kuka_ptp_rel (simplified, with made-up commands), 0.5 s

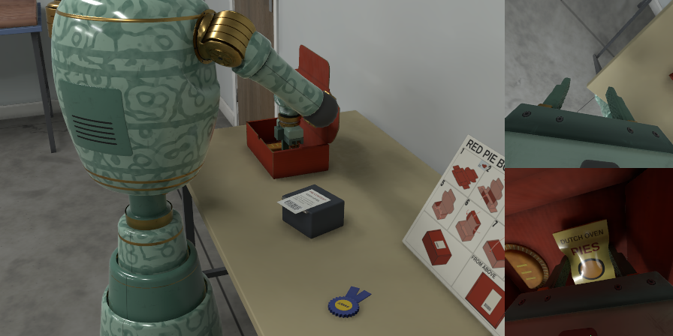R joints 44 33 -63 86 79 -98 120, 450 -201 798, 1 0 -100, -69 -72 0, 69. L joints 92 34 -108 65 120 -85 40, 572 277 947, 0 1 -100, -27 -96 -1, 67. Torso joints 391. Base. Camera -1201 -994 1638, 79 44 -43, 48 -88 -2

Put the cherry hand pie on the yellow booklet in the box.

R: PTP_REL {A1 -0.11, A2 0.07, A3 -0.02, A4 0.23, A5 -0.29, A6 0.16, A7 0.10}
R: GRIP(91.6)
